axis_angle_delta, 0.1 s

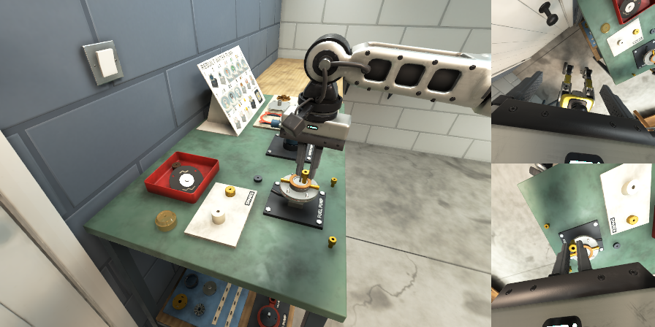R 400 -303 177, 0 0 -100, 77 63 0, 14. L 380 135 457, 0 0 -100, 0 -100 0, 110. Base. Head -25 36. Camera 119 -37 460, 73 -34 -59, -42 -91 0

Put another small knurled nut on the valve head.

right position: 2.3 -0.3 0.0; rotation: 0.00 0.00 1.00 28.0; gripper: 1.0
left position: 0.0 0.0 0.0
base: 0.0 0.0 0.0
